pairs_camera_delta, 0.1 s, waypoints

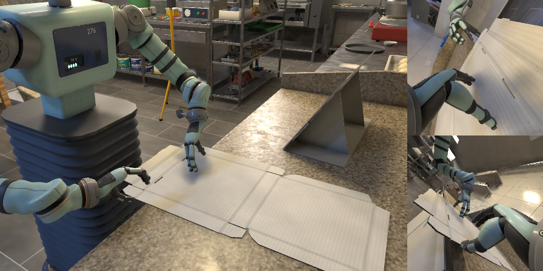R -164 133 790, 54 47 69, 58 -81 10, 44, tips 13 11 105, 18 67 105, 3 67 105. L -16 73 947, 26 91 32, 31 -40 86, 81, tips 13 11 103, 18 -89 104, 3 -90 105. Base. Camera 516, -1 -89 -45

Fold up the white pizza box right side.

R: position x=+0 y=+0 z=+0 rotation rx=+0.0 ry=+0.0 rz=+0.2 grip=+1 thumb thumb_x=+0 thumb_y=+0 thumb_z=+0 index index_x=+0 index_y=+0 index_z=+0 | L: position x=+0 y=+14 z=+6 rotation rx=+0.2 ry=-0.6 rz=+0.2 thumb thumb_x=+0 thumb_y=+0 thumb_z=+0 middle middle_x=+0 middle_y=+0 middle_z=+0 | base forward=+0 left=+0 turn_left=+0.0
